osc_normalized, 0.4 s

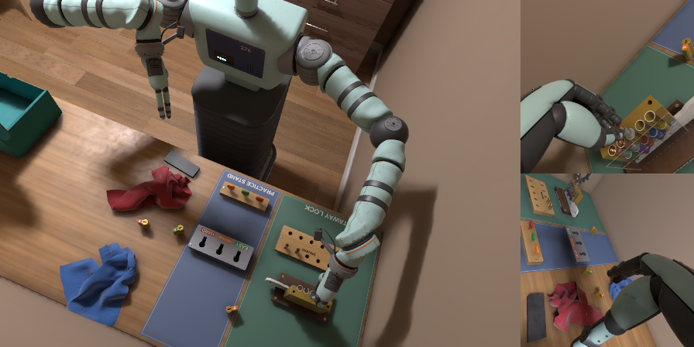R 380 -82 305, 0 0 -100, 83 56 0, 81, tips 13 -10 103, 18 89 104, 3 90 105. L 642 465 152, 0 0 -100, -100 -1 0, 3, tips 13 -31 104, 20 -46 105, 5 -48 106. Base. Camera 821 271 975, -46 -6 -89, -37 92 12

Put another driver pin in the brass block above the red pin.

[0.000, 0.000, 0.000, 0.000, 0.000, 0.000, -1.00, 0.000, 0.000, 0.000, 0.000, 0.000, 0.000, 0.000, 0.000, 0.000, -0.004, -0.005, -0.130, 0.000, 0.000, 0.000, 1.00, 0.000, 0.000, 0.000, 0.000, 0.000, 0.000, 0.000, 0.000, 0.000, 0.000, 0.000, 0.000]
